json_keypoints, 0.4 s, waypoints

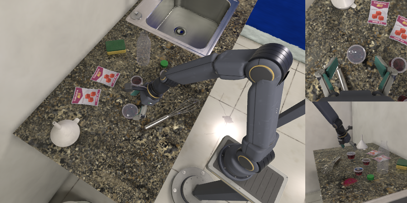R 542 61 83, 37 37 -85, 71 -71 0, 96. Camera 318 311 821, 22 -38 -90, -79 -61 7
{"arm": {"points": [496.9, 16.1, 184.8, 500.5, 101.8, 82.8, 582.7, 20.0, 82.9]}}

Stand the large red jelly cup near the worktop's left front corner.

{"arm": {"points": [508.4, 26.2, 146.2, 511.8, 112.0, 44.3, 594.2, 30.4, 44.4]}}
